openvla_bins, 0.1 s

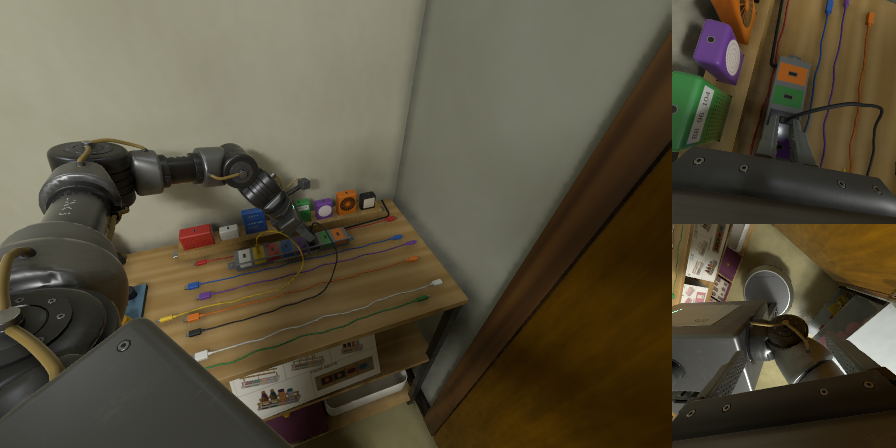R 269 168 -66, -14 77 62, 91 34 -23, 110. L -76 28 828, 48 53 70, 33 63 -70, 16. Base. Head 34 42. Camera 629, 0 -74 -67

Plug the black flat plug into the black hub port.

128 128 128 128 128 128 255 128 129 129 128 128 128 0 128 128 128 128 128
